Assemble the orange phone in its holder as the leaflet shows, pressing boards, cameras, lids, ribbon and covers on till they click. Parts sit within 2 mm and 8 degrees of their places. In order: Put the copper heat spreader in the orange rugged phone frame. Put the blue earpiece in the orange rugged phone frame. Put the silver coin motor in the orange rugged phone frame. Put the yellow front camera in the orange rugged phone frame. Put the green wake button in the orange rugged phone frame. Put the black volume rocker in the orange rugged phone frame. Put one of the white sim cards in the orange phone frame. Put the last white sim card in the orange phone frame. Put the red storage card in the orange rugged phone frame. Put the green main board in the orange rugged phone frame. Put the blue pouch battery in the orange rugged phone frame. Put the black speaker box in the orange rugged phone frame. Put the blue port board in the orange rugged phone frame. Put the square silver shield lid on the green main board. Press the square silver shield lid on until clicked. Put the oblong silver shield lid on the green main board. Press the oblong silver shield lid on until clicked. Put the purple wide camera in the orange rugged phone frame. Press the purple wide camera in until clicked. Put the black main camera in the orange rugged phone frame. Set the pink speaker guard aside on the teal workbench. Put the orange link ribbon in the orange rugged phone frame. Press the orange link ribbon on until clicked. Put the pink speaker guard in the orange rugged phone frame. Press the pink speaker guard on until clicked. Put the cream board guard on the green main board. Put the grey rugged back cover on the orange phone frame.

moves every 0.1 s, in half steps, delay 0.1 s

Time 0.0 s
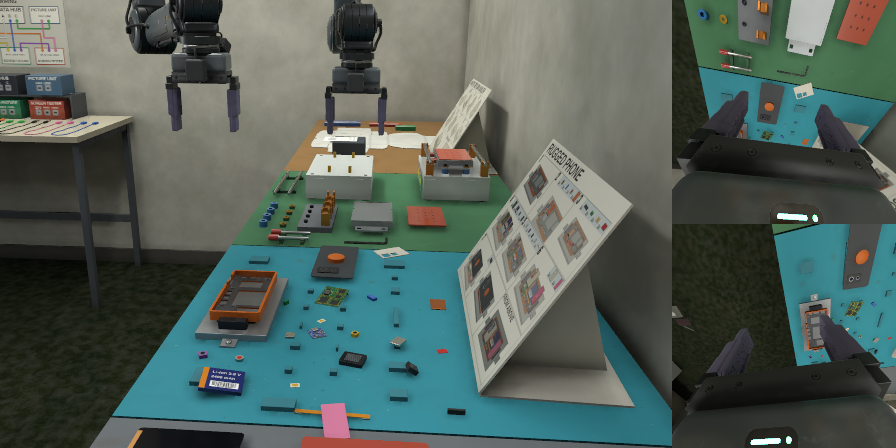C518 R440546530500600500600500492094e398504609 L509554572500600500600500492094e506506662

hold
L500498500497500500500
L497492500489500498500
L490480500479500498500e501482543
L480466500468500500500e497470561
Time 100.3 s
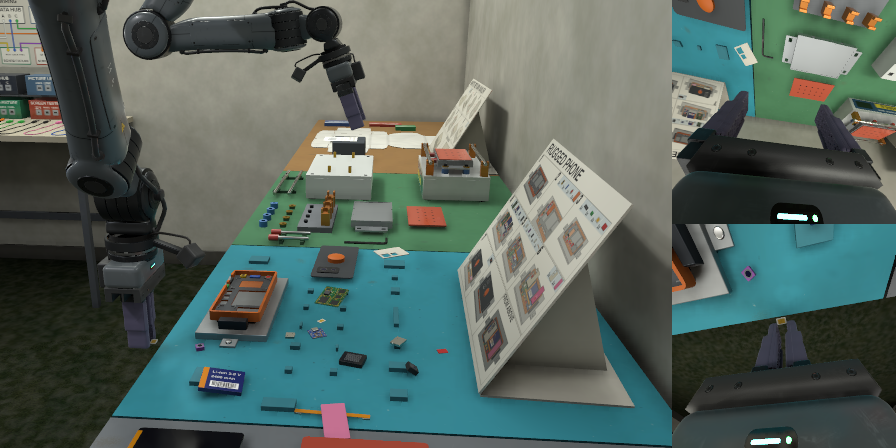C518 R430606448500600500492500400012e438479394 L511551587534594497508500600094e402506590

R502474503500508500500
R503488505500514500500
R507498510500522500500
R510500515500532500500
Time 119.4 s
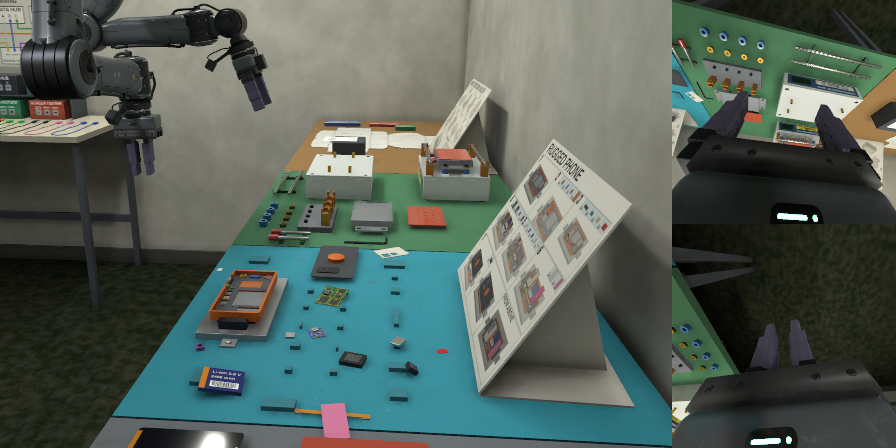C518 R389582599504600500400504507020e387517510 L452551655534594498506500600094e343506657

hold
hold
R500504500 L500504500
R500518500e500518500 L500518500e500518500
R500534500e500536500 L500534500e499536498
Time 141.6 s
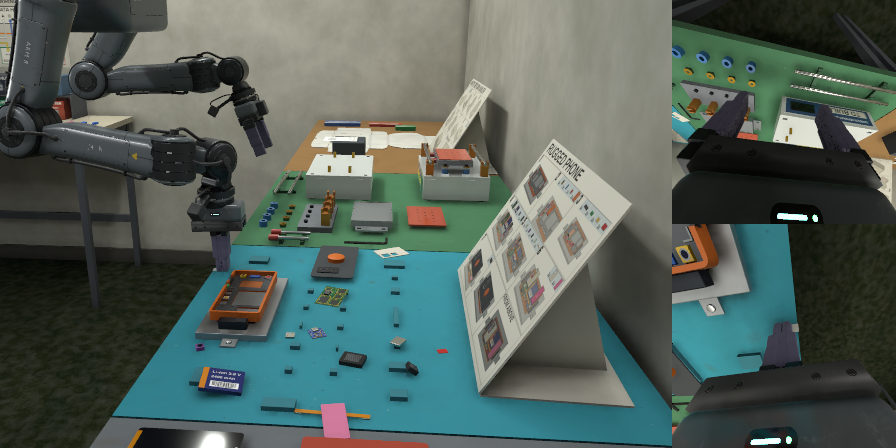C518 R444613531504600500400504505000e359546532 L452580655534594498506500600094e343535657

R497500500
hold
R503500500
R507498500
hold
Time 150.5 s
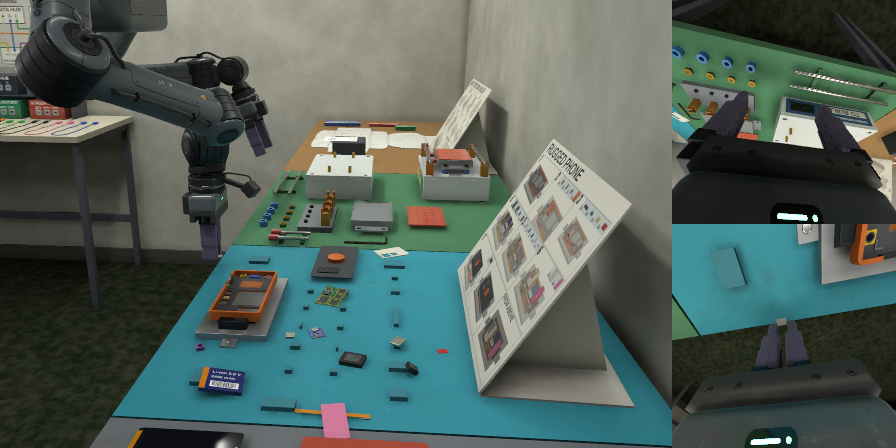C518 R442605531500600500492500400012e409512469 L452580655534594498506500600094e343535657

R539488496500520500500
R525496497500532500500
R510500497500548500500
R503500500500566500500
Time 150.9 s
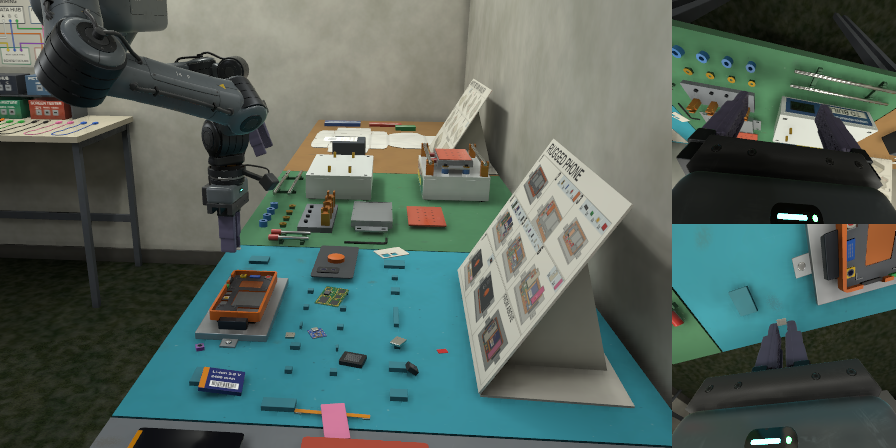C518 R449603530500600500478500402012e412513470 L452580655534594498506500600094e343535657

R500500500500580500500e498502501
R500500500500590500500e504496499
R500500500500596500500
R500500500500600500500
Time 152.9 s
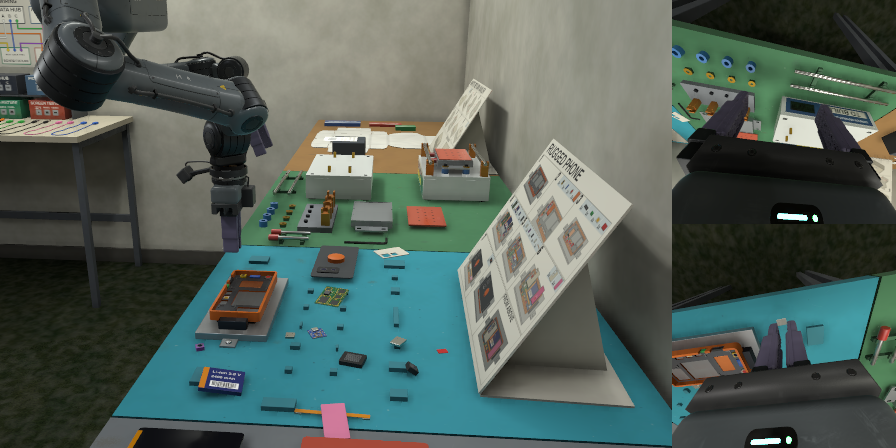C518 R450603530500600500507500600012e411514471 L452580655534594498506500600094e343535657

R500500500
hold
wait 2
R500500500499500498500
R500500500498500494500
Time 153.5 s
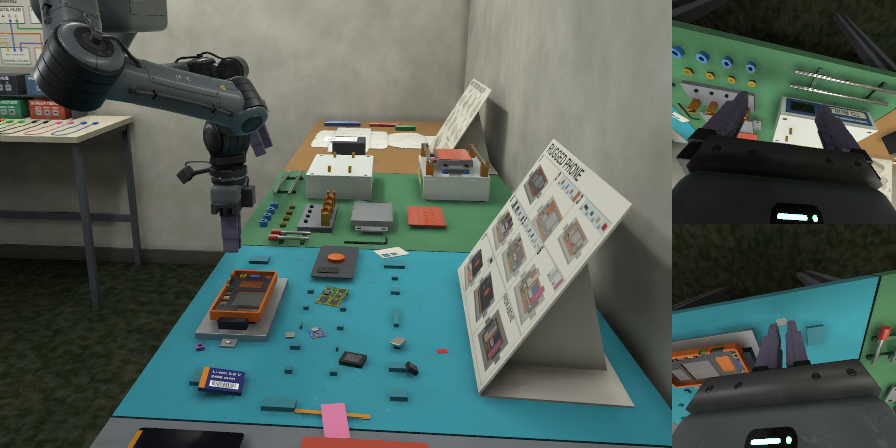C518 R450603530501600500507500600012e411514471 L452580655534594498506500600094e343535657

R498500501500500490500
R497500500500500483500
R497500500498500477500
R497500502499500471500
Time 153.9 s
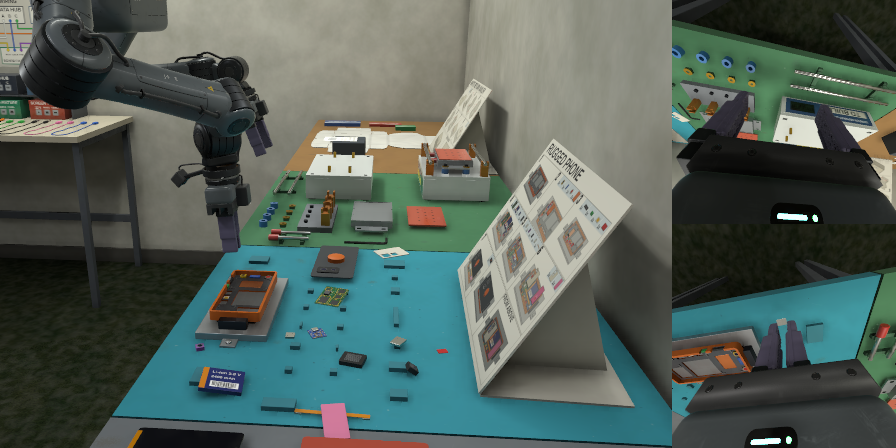C518 R449603530513599499507500600012e405512468 L452580655534594498506500600094e343535657

R498500504498500467500e439478473
R498500501498500470500
R497498500497500472500
R500498500499500474500
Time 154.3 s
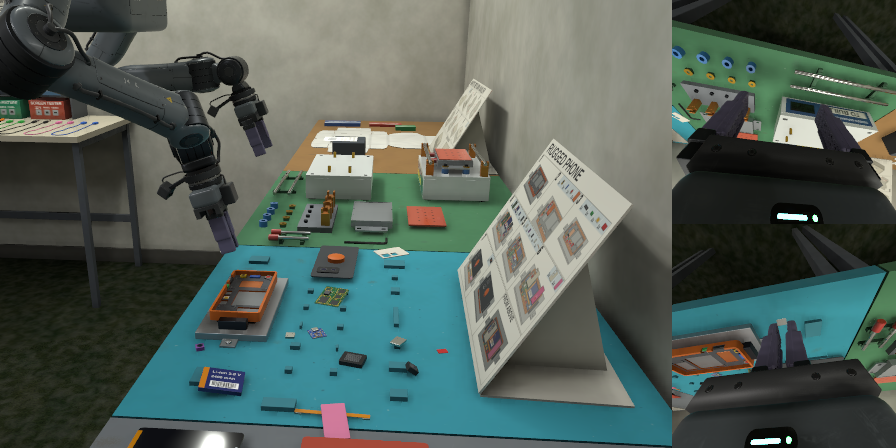C518 R449603531531595498507500600012e397509464 L452580655534594498506500600094e343535657

R498498501500500476500
R500498500499500474500
R499498498497500472500e473526514
R498500497497500468500
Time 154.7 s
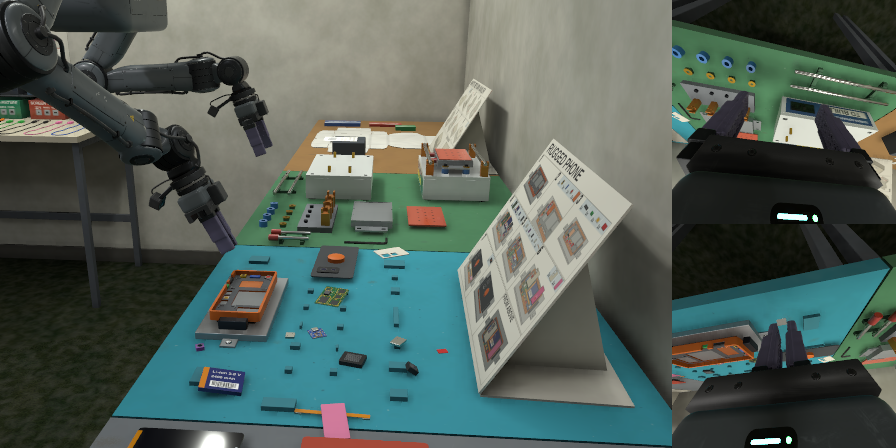C518 R448603531550586497507499600012e390509463 L452580655534594498506500600094e343535657

R498500497497500468500
R499500498495500462500
R497500500495502452500
R494500502494502447500
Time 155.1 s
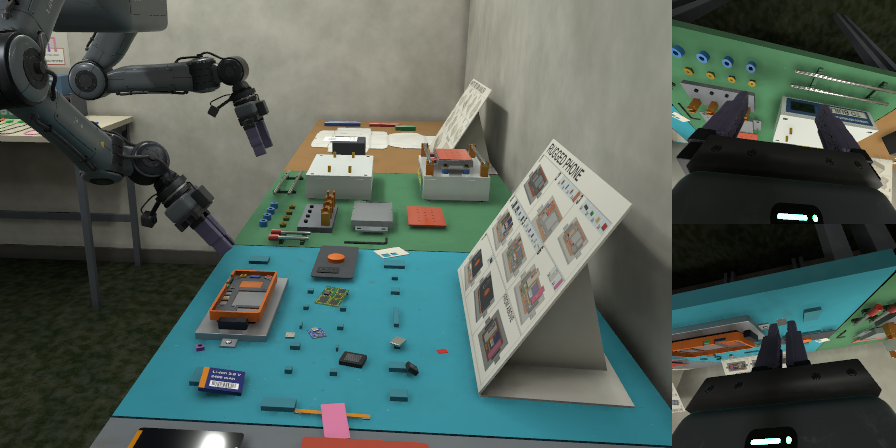C518 R448603530573569495507499600012e384519469 L452580655534594498506500600094e343535657

R496498501493500446500e450558558
R498498501494500443500e439554563
R494498502495500445500e440552570
R492498503496500446500e445552581
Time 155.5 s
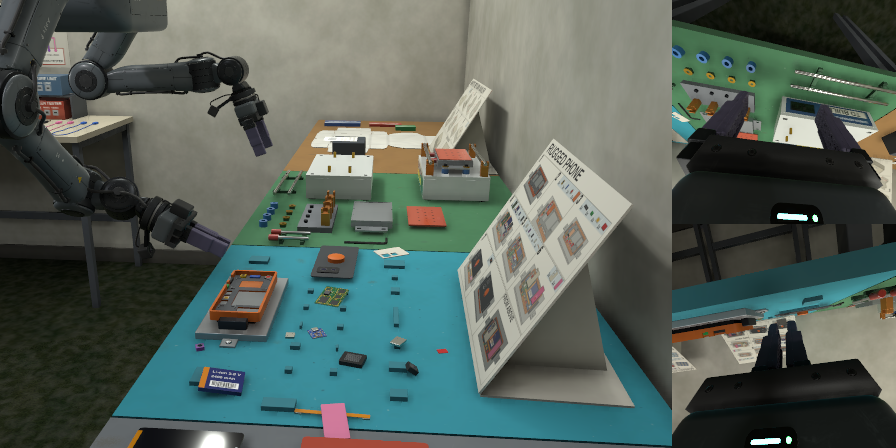C518 R447602530594534493507500600012e372530482 L452580655534594498506500600094e343535657

R494498502496500446500e452552591
R496498501494500447500e458552606
R497498502496500449500e461548624
R497498502496500456500
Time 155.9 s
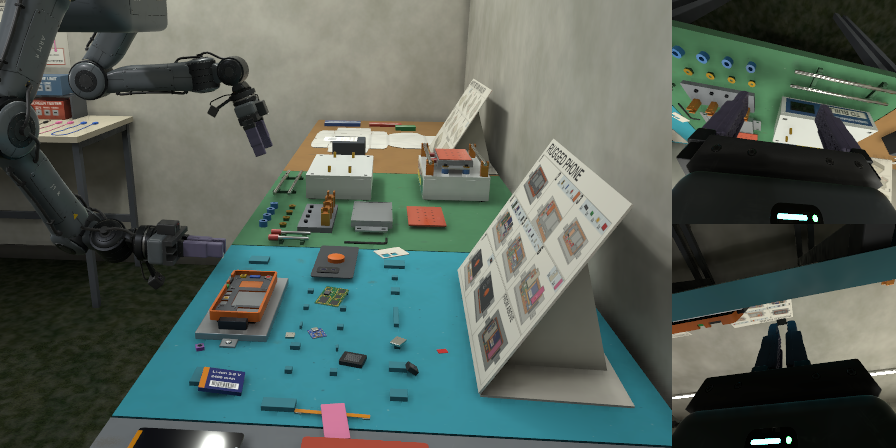C518 R446602530600494493507500600012e363541505 L452580655534594498506500600094e343535658

R497500500496500464500
R500498497497500468500
R500498497497500475500
R495504503500500486500
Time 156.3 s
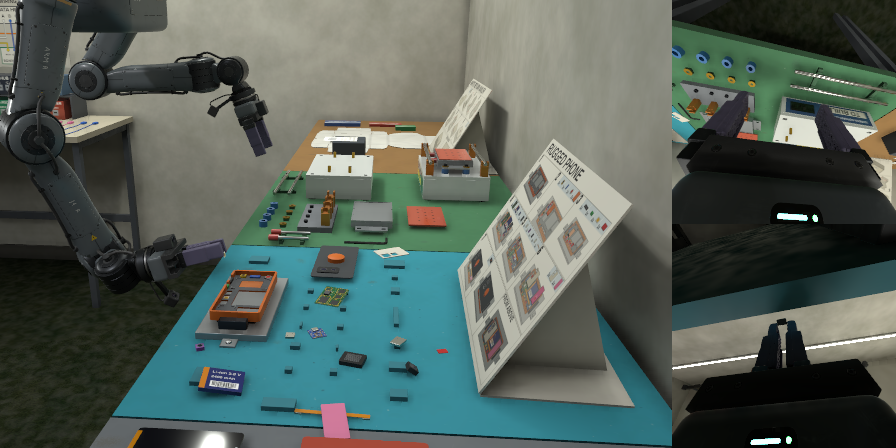C518 R445602530595470493507500600012e365548534 L452580656534594498506500600094e343535658

R494508502500500493500
R494508499499500496500
R499512498
R502516499
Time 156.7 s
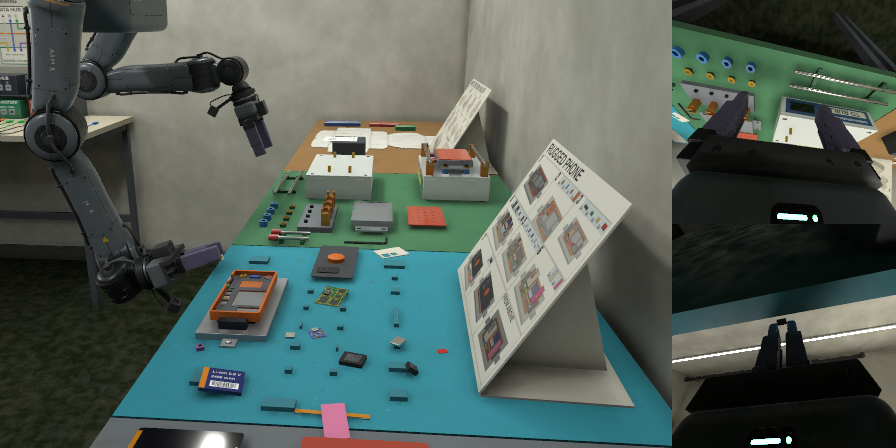C518 R444604531594466493507500600012e369548543 L452580655534594498506500600094e343535657

R500518500
R499516498
R499512498
R500508500
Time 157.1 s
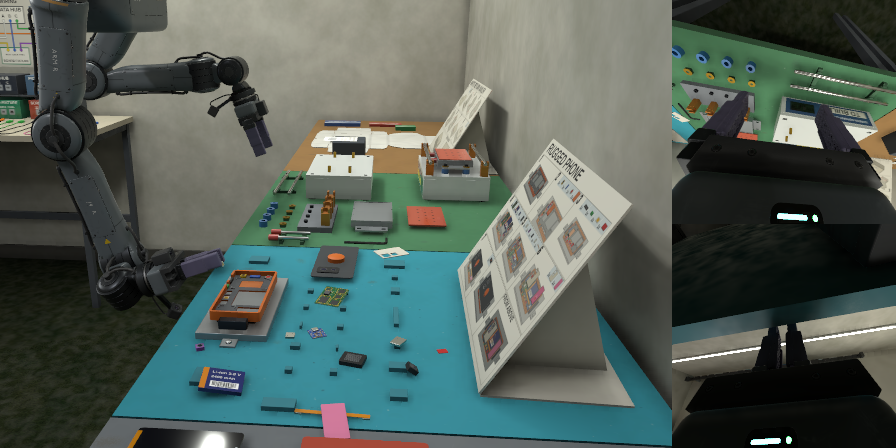C518 R444607531594466493507500600012e371549544 L452580655534594498506500600094e343535657

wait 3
R500500500500500500510
R500500500500500500508
hold
hold
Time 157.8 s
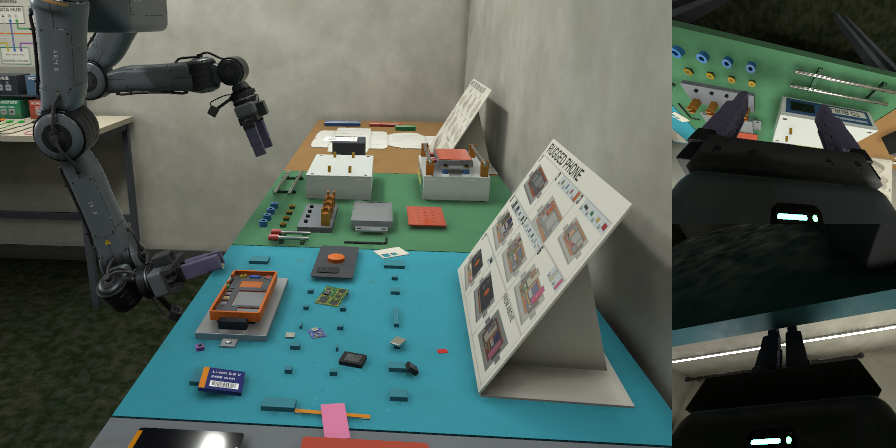C518 R444608531594466493507500600012e372549544 L452580655534594498506500600094e343535657

hold
hold
hold
hold
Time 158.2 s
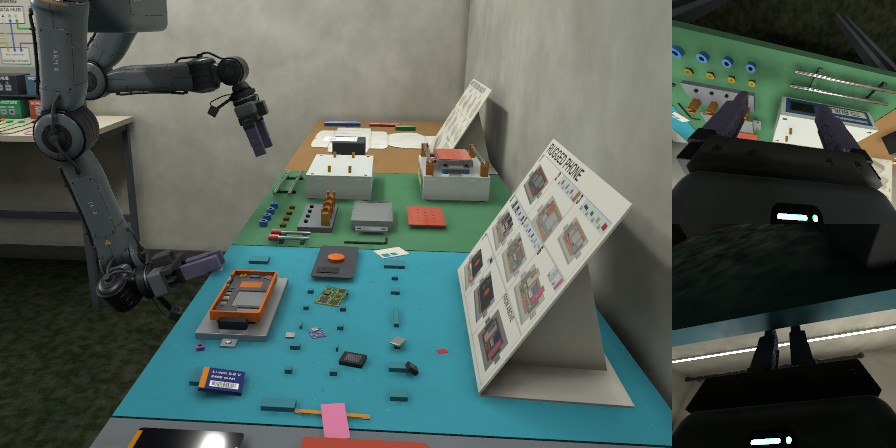C518 R444608531594466493507500600020e372549544 L452580655534594498506500600094e343535657

hold
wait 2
R500496500
R500490500
R499484498e479496491
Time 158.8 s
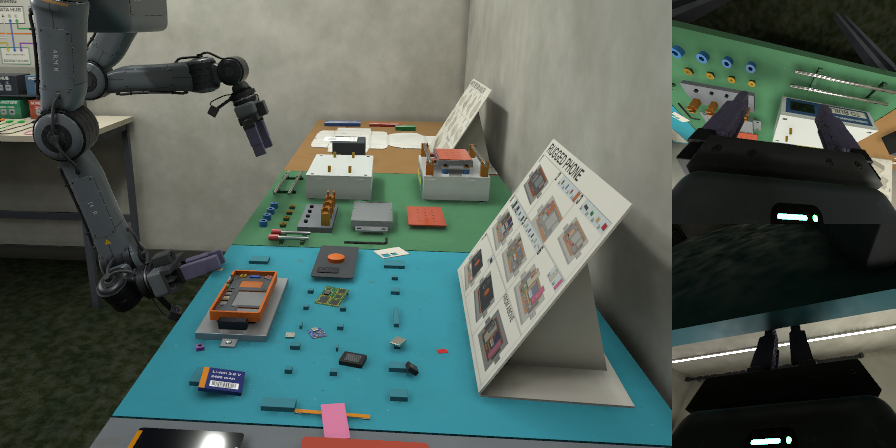C518 R444607531594466493507500600020e371549544 L452580655534594498506500600094e343535657

R500480497e470494485
R502480499e468494476
R501484502501500504500e468496466
R500490500501500512500e461492442
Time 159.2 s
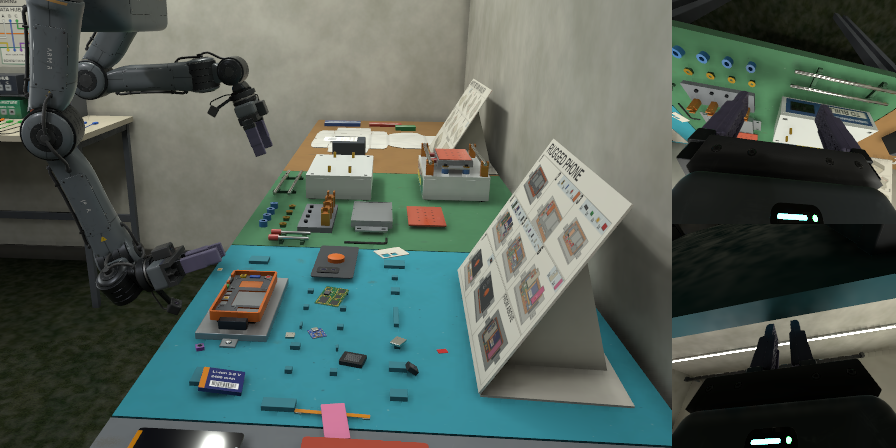C518 R444603531594467493507500600020e364548538 L452580655534594498506500600094e343535657

R500496497500500517500e452484419
R500498497501500526500
R503502500504502536500
R500504500505500545500
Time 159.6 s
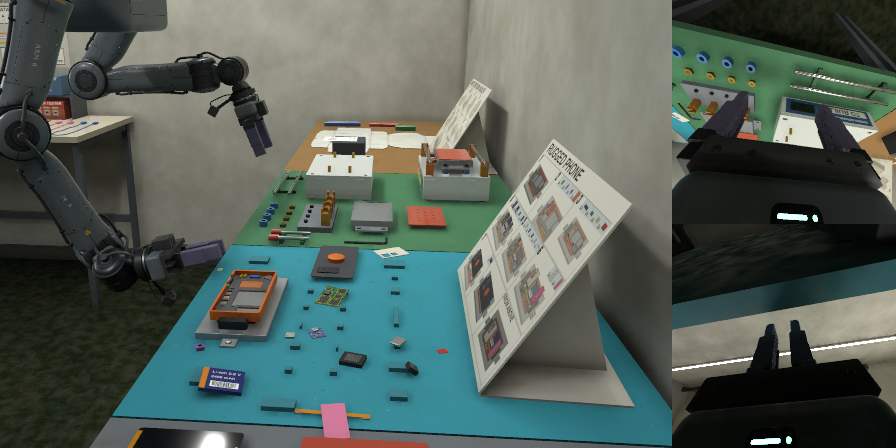C518 R445602530597479493507500600020e356544523 L452580655534594498506500600094e343535657

R501502502504500551500e477446379
R503500500505500555500
R507500500506498557500
R506500501506498557500
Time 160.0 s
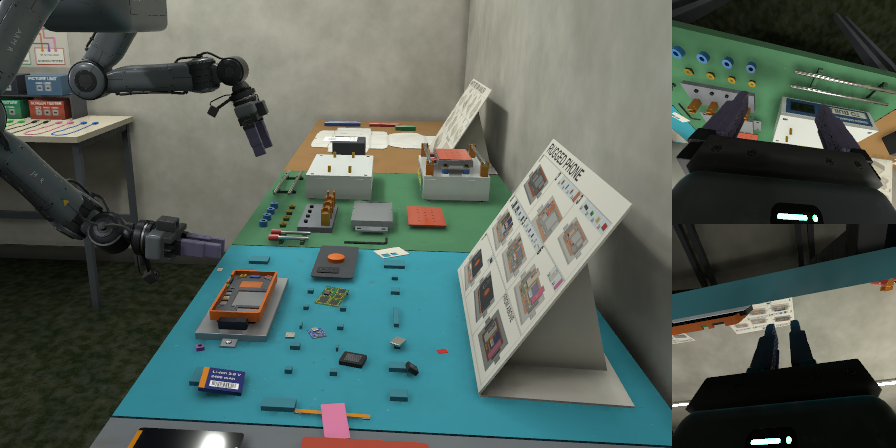C518 R445602530597522492508500600020e351530492 L452580655534594498506500600094e343535657

R507500500505500558500
R506500501505500558500
R506500501506500557500
R506500501506500557500e544474451
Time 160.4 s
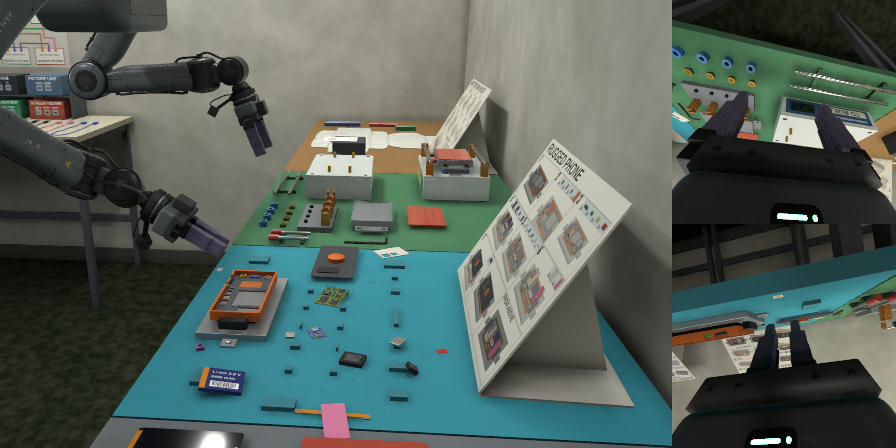C518 R446602531579561494507500600020e355522480 L452580655534594498506500600094e343535657

R507500500506500557500
R505500497504500546500e551478458
R502500496502500533500
R502502499503500525500
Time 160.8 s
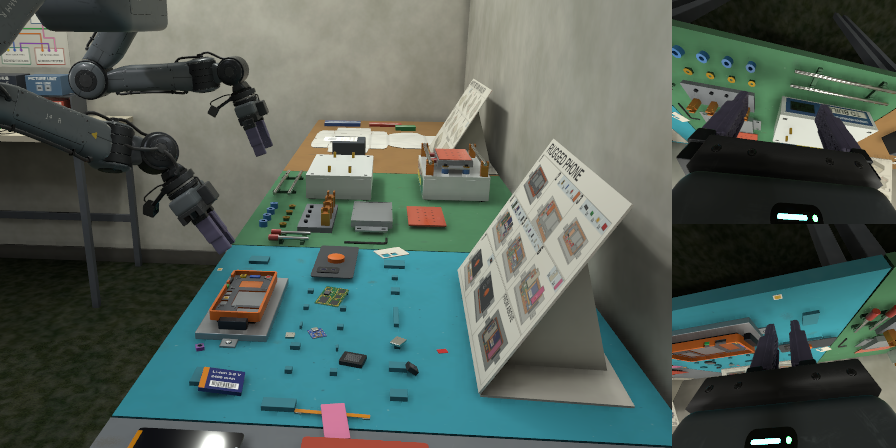C518 R447602531551586497507500600020e365518472 L452580655534594498506500600094e343535657

R503502500502500523500
R503502500502502523500e508524519
R504502499504502522500e509538533
R504502499505502524500e512556551
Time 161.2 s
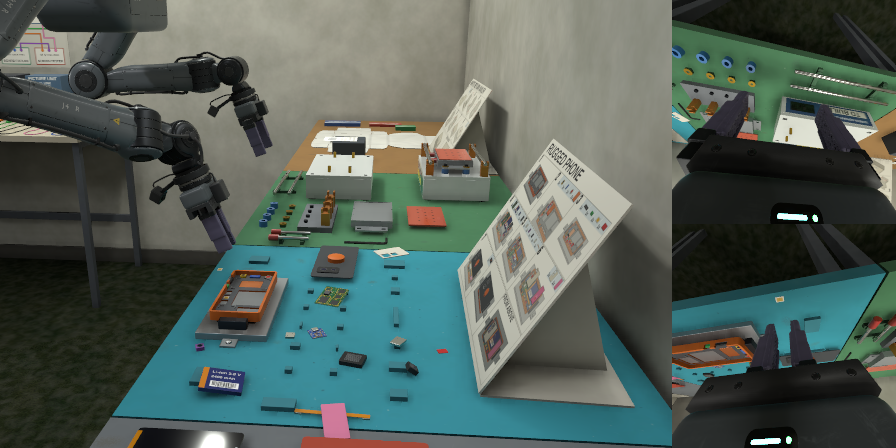C518 R448602531536593497507501600020e367522475 L452580655534594498506500600094e343535658

R502504499503502525500
R500504500502502523500e534568574
R503504508504500522500e578538530
R506502508505500524500e628490470
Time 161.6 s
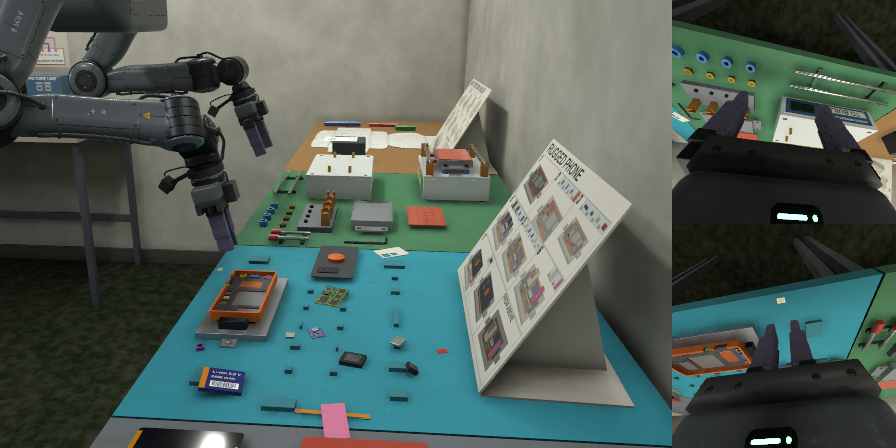C518 R448602531520598499507500600020e376533485 L452580656534594498506500600094e343535658

R505500497503502525500e645450438
R499502491502502523500e617446451
R495504493502502520500e580462475
R496504501502502513500e549478490
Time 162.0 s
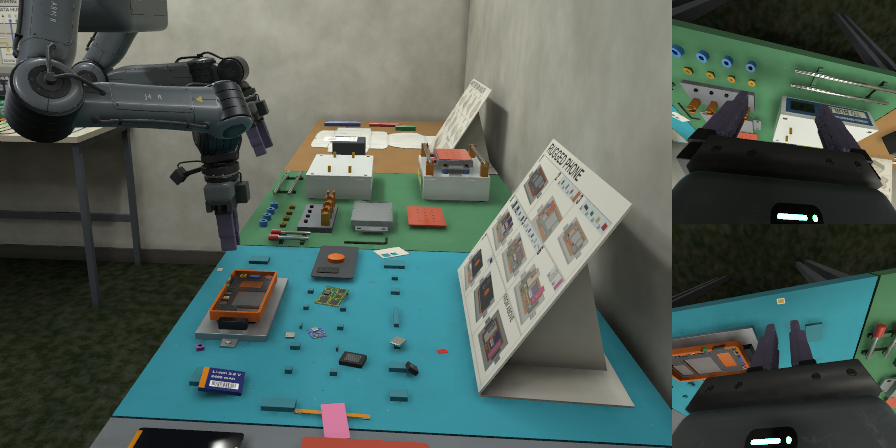C518 R449602530505600500506500600020e400524475 L452580655534594498506500600094e343535658

hold
hold
R500500503501500502500e507496500
R501500502
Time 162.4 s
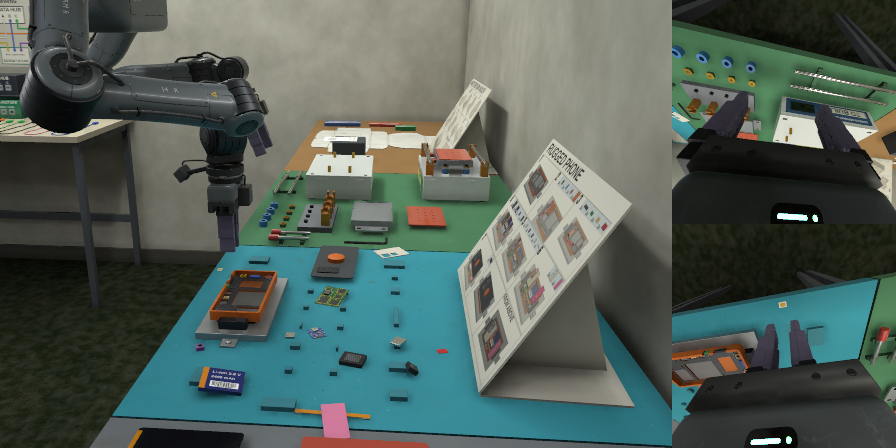C518 R448602530500600500507500600020e403522475 L452580655534594498506500600094e343535657

hold
hold
R500494500e501494502 L500492500e500492497
R500480500e501480502 L500480500e500480497
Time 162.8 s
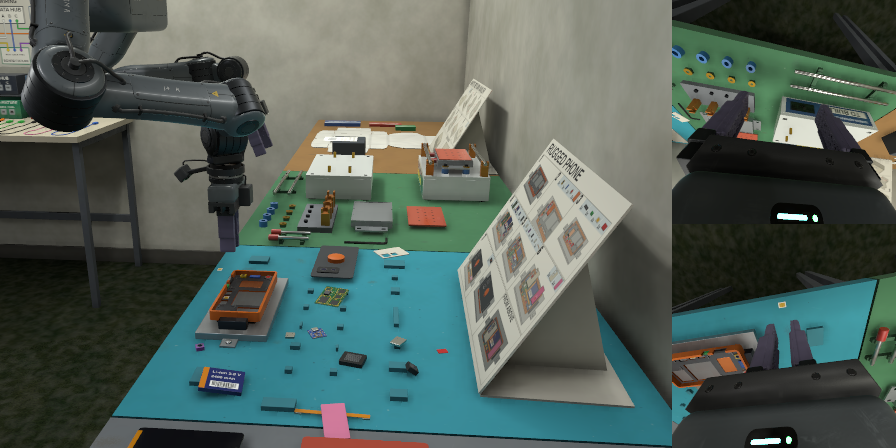C518 R448602530500600500507500600020e403521475 L452580655534594498506500600094e343534657

R500464500e503466500 L500466500e500466497
R500454500e504458499 L500454500e501460494
R500448500e504456499 L500448500e500460493
R500454500e503460500 L500454500e500460497
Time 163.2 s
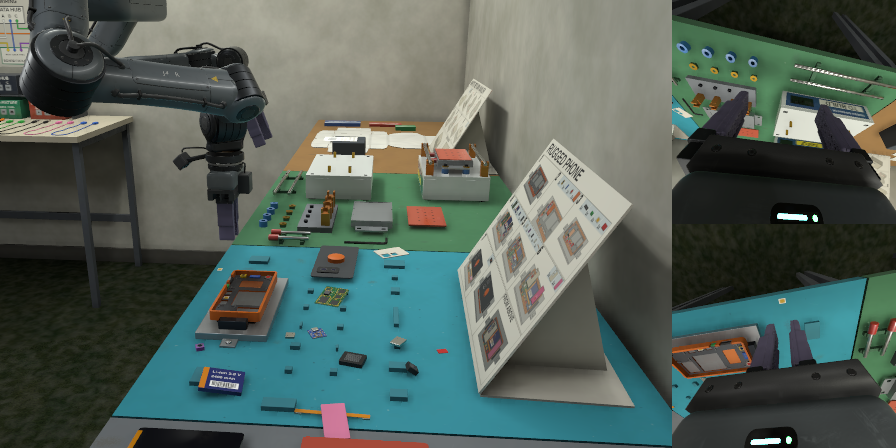C518 R449594530500600500507500600020e404513474 L452571655534594498506500600094e343526656

R500462500e501462502 L500460500e500460500
R500464500e500462503 L500462500e501460502
R500460500e501460502 L500462500e501460502
R500460500e500460500 L500462500e500460500
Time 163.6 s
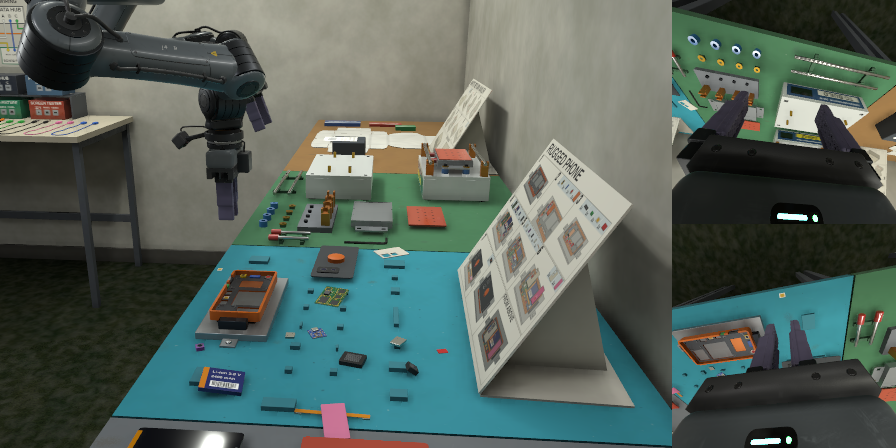C518 R449584530500600500507500600020e404504474 L452562655534594498506500600094e343517656

R500462500e500460500 L500460500e500460500
R499462498e500460500 L500460500e500460500
R500468500e498462501 L500468500e499460506
R500482500e498472504 L500484500e499468508
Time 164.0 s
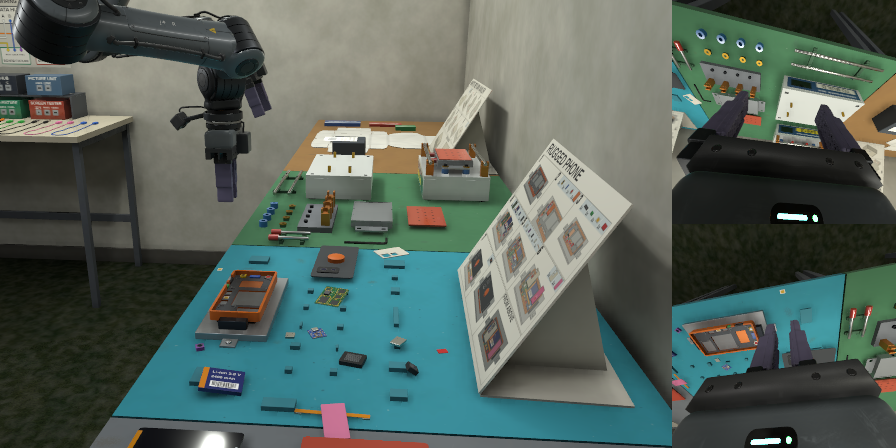C518 R449576530500600500507500600020e403495474 L452553655534594498506500600094e343508656

L500496500
hold
hold
hold
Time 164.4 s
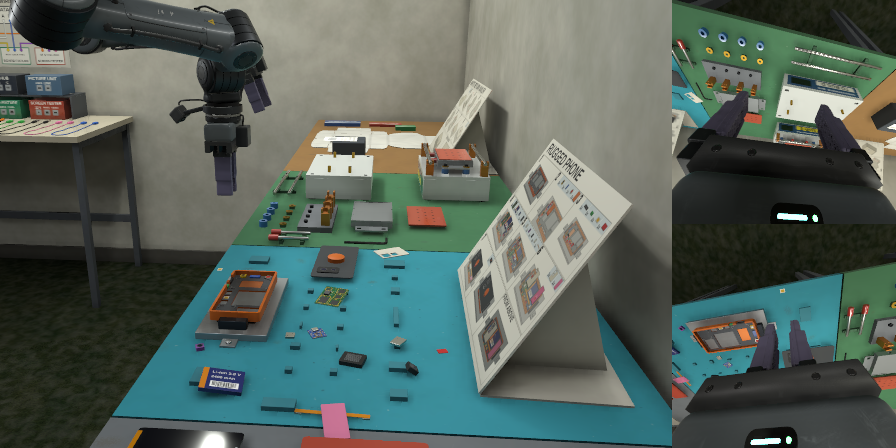C518 R448575530500600500507500600020e403494475 L452552655534594498506500600094e343507657

hold
B502498500
B507493500
B514486500
